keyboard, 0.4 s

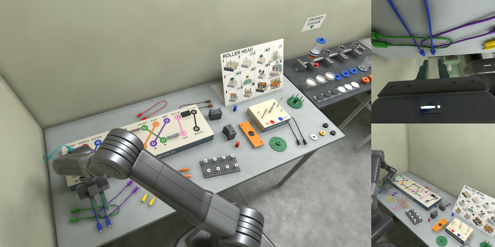R -281 948 281, 33 68 -66, 90 0 45, 24. Base. Camera 1009, 4 80 60, 100 -5 0

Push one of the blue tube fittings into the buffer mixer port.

> d12 f18 s22
